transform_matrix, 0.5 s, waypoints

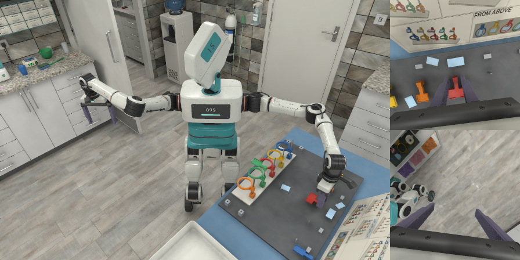R 170 -603 235, 0 0 -100, 0 -100 0, 128. L 510 524 49, 4 5 -100, 76 -65 0, 34. Base. Camera 1236 44 1079, -76 -9 -64, -8 100 -5
right matrix: 1.000 0.000 0.000 0.170 0.000 -1.000 0.000 -0.603 0.000 0.000 -1.000 0.235; gripper: 0.128
left matrix: 0.645 0.763 0.038 0.510 0.762 -0.646 0.046 0.524 0.059 -0.001 -0.998 0.049; gripper: 0.034
base: 0.000 0.000 0.000

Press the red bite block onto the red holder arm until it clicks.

right matrix: 1.000 0.000 0.000 0.170 0.000 -1.000 0.000 -0.604 0.000 0.000 -1.000 0.235
left matrix: 0.645 0.763 0.039 0.511 0.762 -0.646 0.045 0.524 0.060 0.000 -0.998 0.036; gripper: 0.000
